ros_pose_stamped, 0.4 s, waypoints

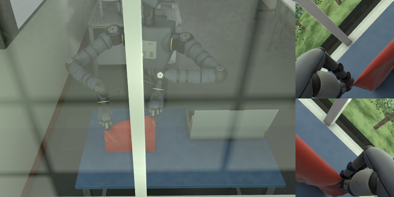R 591 -77 166, 0 0 -100, 90 44 0, 0, tips 12 40 125, 20 49 125, 3 50 125, -10 43 56, -22 42 51. L 504 147 229, 0 0 -100, -100 -4 0, 0, tips 12 -40 124, 23 -45 124, 7 -50 126, -10 -43 56, -22 -42 51. Base. Camera 1681 477 1272, -76 -23 -60, -28 96 -2
right_pose: {position: {x: 0.5911, y: -0.0767, z: 0.1658}, orientation: {x: -0.531, y: -0.847, z: -0.001, w: 0.003}}
right_gripper: {position: 0.0000}
right_thumb: {thumb_x: 0.0125, thumb_y: 0.0402, thumb_z: 0.1253}
right_index: {index_x: 0.0204, index_y: 0.0491, index_z: 0.1251}
right_middle: {middle_x: 0.0034, middle_y: 0.0502, middle_z: 0.1250}
right_ring: {ring_x: -0.0097, ring_y: 0.0425, ring_z: 0.0559}
right_little: {little_x: -0.0219, little_y: 0.0417, little_z: 0.0510}
left_pose: {position: {x: 0.5045, y: 0.1469, z: 0.2294}, orientation: {x: -0.720, y: 0.694, z: 0.002, w: 0.000}}
left_gripper: {position: 0.0000}
left_thumb: {thumb_x: 0.0124, thumb_y: -0.0400, thumb_z: 0.1245}
left_index: {index_x: 0.0227, index_y: -0.0451, index_z: 0.1239}
left_middle: {middle_x: 0.0073, middle_y: -0.0496, middle_z: 0.1264}
left_ring: {ring_x: -0.0100, ring_y: -0.0430, ring_z: 0.0558}
left_little: {little_x: -0.0219, little_y: -0.0418, little_z: 0.0510}
base: {forward: 0.0000, left: 0.0000, turn_left: 0.000}

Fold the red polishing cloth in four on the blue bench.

right_pose: {position: {x: 0.6070, y: -0.0727, z: 0.2080}, orientation: {x: -0.555, y: -0.832, z: -0.001, w: 0.002}}
right_thumb: {thumb_x: 0.0182, thumb_y: 0.0731, thumb_z: 0.1101}
right_index: {index_x: 0.0194, index_y: 0.0341, index_z: 0.1181}
right_middle: {middle_x: 0.0051, middle_y: 0.0377, middle_z: 0.1179}
right_ring: {ring_x: -0.0106, ring_y: 0.0424, ring_z: 0.0559}
right_little: {little_x: -0.0215, little_y: 0.0417, little_z: 0.0510}
left_pose: {position: {x: 0.5255, y: 0.1554, z: 0.2695}, orientation: {x: -0.726, y: 0.688, z: 0.002, w: 0.000}}
left_thumb: {thumb_x: 0.0185, thumb_y: -0.0700, thumb_z: 0.1103}
left_index: {index_x: 0.0186, index_y: -0.0333, index_z: 0.1182}
left_middle: {middle_x: 0.0043, middle_y: -0.0342, middle_z: 0.1174}
left_ring: {ring_x: -0.0101, ring_y: -0.0433, ring_z: 0.0557}
left_little: {little_x: -0.0215, little_y: -0.0418, little_z: 0.0510}
